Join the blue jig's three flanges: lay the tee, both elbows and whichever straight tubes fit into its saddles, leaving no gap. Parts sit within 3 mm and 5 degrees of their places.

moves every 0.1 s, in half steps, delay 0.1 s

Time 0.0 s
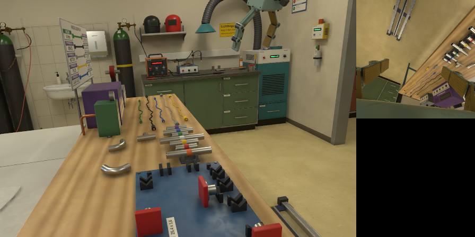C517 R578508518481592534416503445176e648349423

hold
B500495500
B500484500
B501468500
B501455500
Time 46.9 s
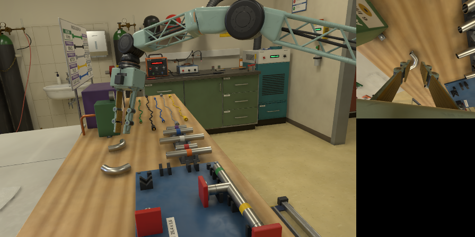C517 R439578485483594469588500453037e558485459

R494540487
R492550484
R492548484
R491538487
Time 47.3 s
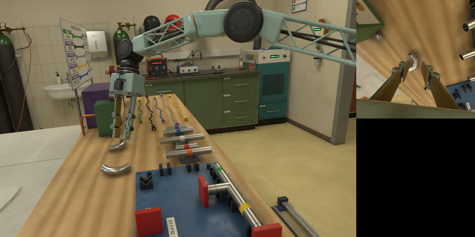C517 R438584482484594469588500453044e557487458

R495530489
R496518493
R498510496
hold
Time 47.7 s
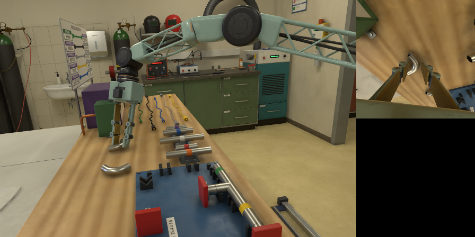C517 R437591480484594469588500453044e555490457

hold
hold
hold
hold
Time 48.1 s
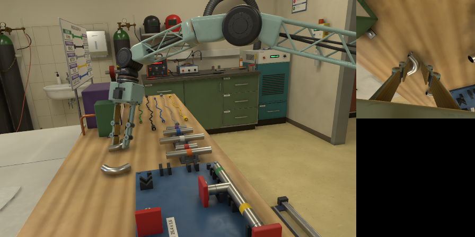C517 R436591480483594469588500453044e555489457

R500500500500500500460
R500500500500500500460
R500500500500500500460
R500500500500500500469
hold
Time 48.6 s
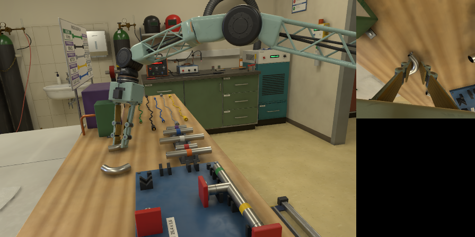C517 R436591480483594469588500453030e555489457

hold
R500486500500498500500
R503462496
R520438486503490501500
R547430468504480500500
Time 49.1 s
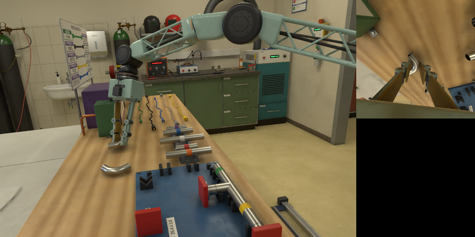C517 R438585479484594469589501455030e557484456

R568438453506470499500
R578450446507464496500
R582466444505460493500
R582474444505460491500
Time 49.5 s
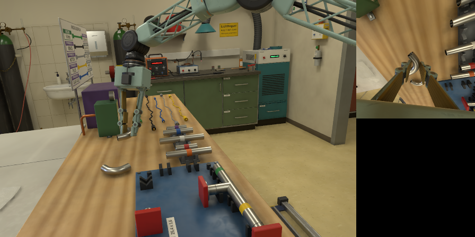C517 R453575469489595471597504477030e565460448

R580480445503460492500
R579482443503460492500
R577488444501460493500
R576490447501460493500
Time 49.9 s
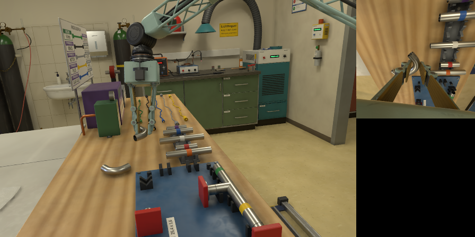C517 R467572459498596471600503501030e570449442

R575492449501460493500
R574492448499460494500
R574496448499460494500
R574496448499460494500
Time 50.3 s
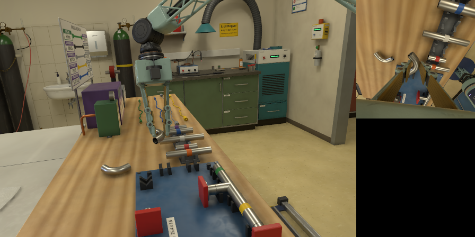C517 R485570447508596473595501532030e577436433

R573498448499460494500
R573500448497460495500
R572502451497460495500
R570504452496460493500
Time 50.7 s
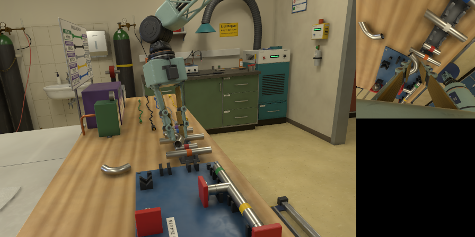C517 R500570436516596476582500557030e583428426

R569504450496462493500
R567508451495462494500
R561510456495464494500
R547514468495472494500
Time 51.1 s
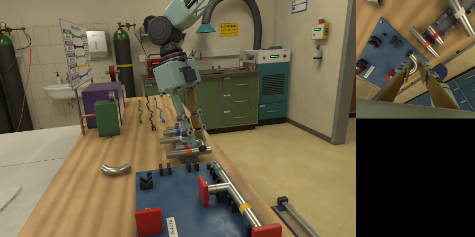C517 R514572426524595479564500577030e586422419

R530514479496482493500
R515512490
R504508496498496496500
hold
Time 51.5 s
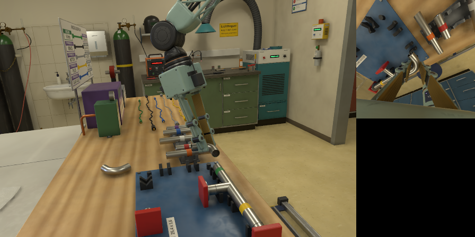C517 R518574423529594480557500582030e585423418

hold
hold
R500514500502498499500
R500530500
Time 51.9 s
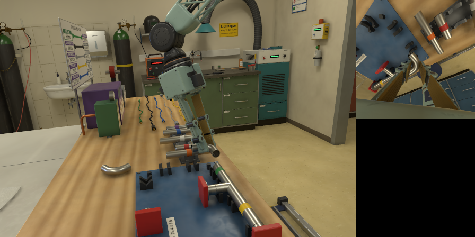C517 R518574423529594480557500582030e585423418

R499542498502498499500
R500540500
R499530498
R501522497
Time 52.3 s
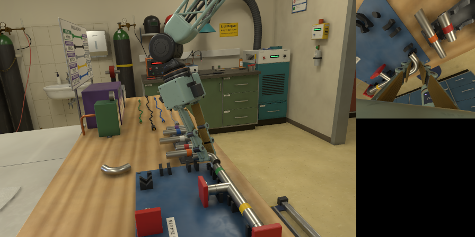C517 R518583423530593481556499583030e580428418

R501512497
R501506497
R499502498
hold
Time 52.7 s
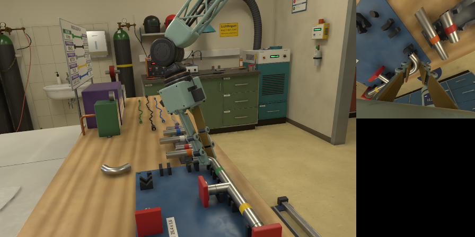C517 R518584423530594481556499583030e580428418

R500502500
hold
R500502500500500500510
R500502500500500500507
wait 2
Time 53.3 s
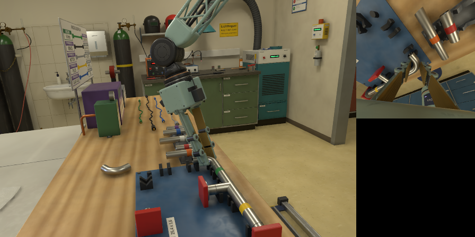C517 R518585423530594481556499583039e580428418

R498496501
R493474504
R486452512501500502500
R481446529503498514500
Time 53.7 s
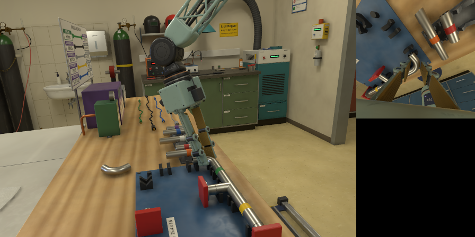C517 R517582423529594481556499583038e582426418

R478456546503494528500
R484466557504492536500
R484476563505492538500
R487484569508490538500
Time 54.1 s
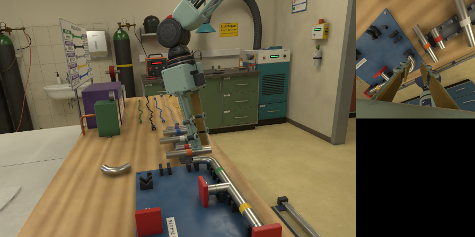C517 R513573432512598484552507585038e594416421

R487486573510488538500
R486486576513486536500
R485488583517484534500
R484490590520482531500
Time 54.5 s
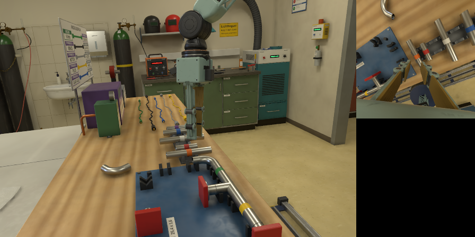C517 R511571445492599489543514589038e602410424

R485494597520482528500
R484496604521480525500
R485496610522478522500
R484498613521476516500
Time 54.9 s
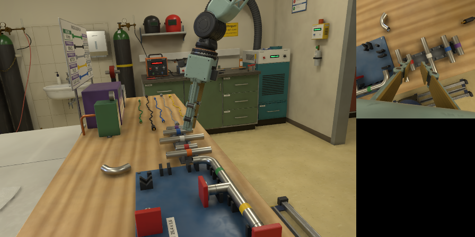C517 R507569468471596499525509596038e610408433

R484502613519474511500
R484504613515474508500
R483506611512474505500
R483510611508472503500
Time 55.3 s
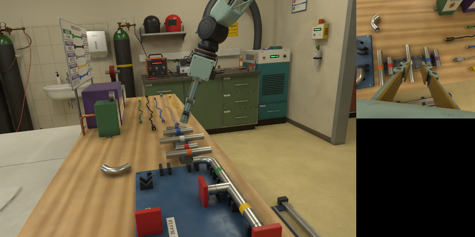C517 R504569488465594502509501600038e609411441

R482514607504470500500
R483518588500474500500
R485516561498480501500
R491514531498490501500
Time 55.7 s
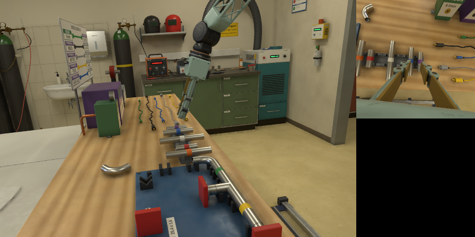C517 R501571509466594497488499599038e606421456

R494510514501496502500
R497506504
hold
hold
